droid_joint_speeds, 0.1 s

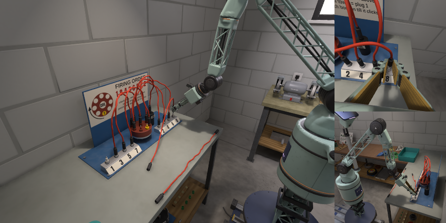R joints -12 43 131 14 -40 -2, 824 115 115, 71 -1 -70, -1 -100 0, 16. Torso joints 143. Base. Camera 249 1042 661, 51 -73 -47, -81 -58 2

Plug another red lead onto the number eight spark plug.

[0.00, 0.08, -0.02, -0.02, -0.06, 0.02, 1.00, 0.000, 0.000, 0.000, 0.00]
